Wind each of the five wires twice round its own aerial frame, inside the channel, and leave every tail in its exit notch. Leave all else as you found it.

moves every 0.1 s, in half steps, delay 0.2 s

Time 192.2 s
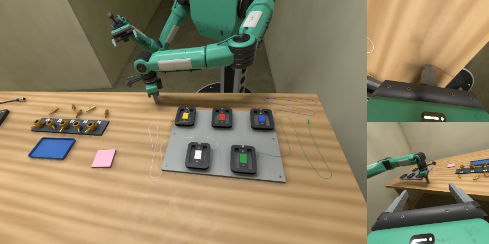C547 R408599492535516407406514467110e433659588 L446645415500600500482500598000e537584405

L493462507
L492466506
L492476506
hold
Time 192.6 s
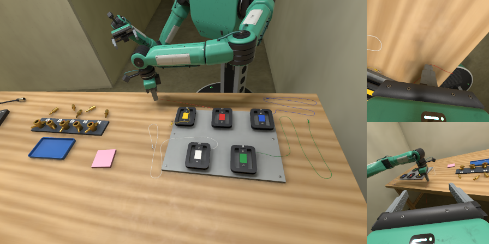C547 R408598492535516407406513467110e433659588 L445639415501600499481501598000e537581405

hold
hold
hold
hold
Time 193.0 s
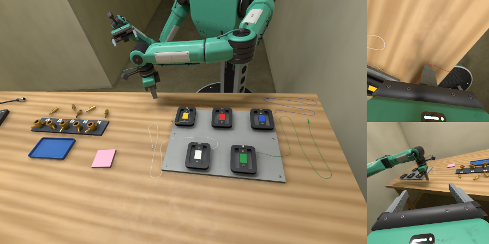C547 R408599492535516407406513467110e433659588 L445637415501600499481501598000e537580405

L484498487501496504500
L474502469501492504500
L474500469502490503500
L480494477502492503500
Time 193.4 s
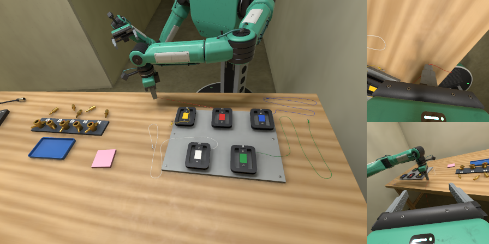C547 R408598492534516407406513467110e433659588 L445637413501600499480501598000e536580405

L484486487501496504500
L486478493499498506500
L487474494
L486476497501498504500
